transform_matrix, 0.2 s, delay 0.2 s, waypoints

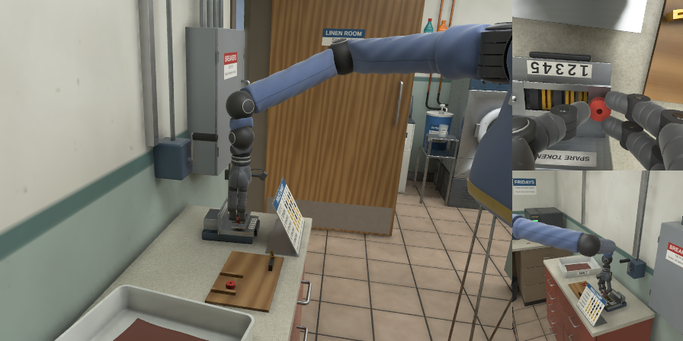R 699 -507 96, 1 0 -100, 14 99 0, 13, tips 0 -19 176, 15 17 177, -15 15 177. Camera 676 745 650, -2 -95 -30, -100 1 3
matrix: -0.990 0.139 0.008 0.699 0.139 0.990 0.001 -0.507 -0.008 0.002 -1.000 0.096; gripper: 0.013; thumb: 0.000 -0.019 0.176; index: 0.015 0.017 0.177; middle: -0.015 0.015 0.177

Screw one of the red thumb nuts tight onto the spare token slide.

matrix: -0.990 0.139 0.008 0.699 0.139 0.990 0.002 -0.506 -0.008 0.003 -1.000 0.092; gripper: 0.000; thumb: 0.000 -0.011 0.173; index: 0.015 0.010 0.175; middle: -0.015 0.009 0.175
